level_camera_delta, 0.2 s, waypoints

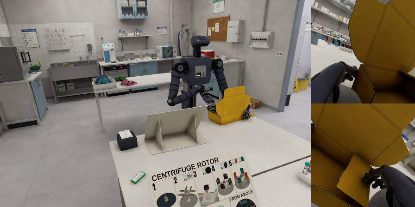R 456 640 1560, 10 98 -19, 37 -21 -90, 76, tips 15 2 124, 21 92 125, 4 94 125, -12 92 122, -27 93 108. L 694 700 1544, -82 36 -45, -31 38 87, 91, tips 24 4 125, 21 -99 126, 4 -104 126, -12 -105 122, -28 -103 103. Base. Camera 726, -2 34 94, 100 5 0

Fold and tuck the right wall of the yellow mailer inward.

R492502496506481502508t500498500i500504500m500507500r500504500l500502499 L496511500499501497485t478500498i501509502m500500500r500500500l500500500 B500500500
